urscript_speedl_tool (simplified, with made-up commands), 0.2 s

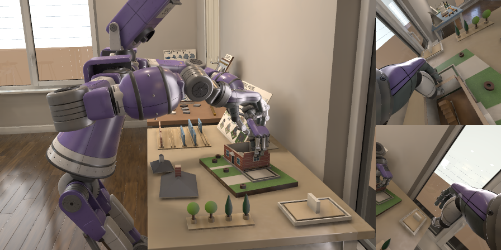R 168 275 968, 38 91 19, 81 -42 40, 34, tips 15 22 124, 24 71 126, 6 71 126, -10 40 66. L 254 507 1382, -1 100 -2, -37 2 93, 5, tips 15 -35 124, 24 -55 125, 6 -56 125, -10 -41 60. Base. Camera 592, -1 27 96, 100 2 0

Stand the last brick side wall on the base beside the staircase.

right: speedl(in_tool([0.000, 0.000, 0.000, 0.00, 0.00, 0.00]), a=5)
right: rq_move(165)
right: set_thumb([0.000, 0.000, 0.000])
right: set_index([0.000, 0.000, 0.000])
right: set_middle([0.000, 0.000, 0.000])
right: set_ring([0.000, 0.000, 0.000])
left: speedl(in_tool([0.000, 0.001, 0.042, 0.00, 0.00, 0.00]), a=5)
left: rq_move(255)
left: set_thumb([0.000, 0.000, 0.000])
left: set_index([0.000, 0.000, 0.000])
left: set_middle([0.000, 0.000, 0.000])
left: set_ring([0.000, 0.000, 0.000])
set_base([0.000, 0.000, 0.00])
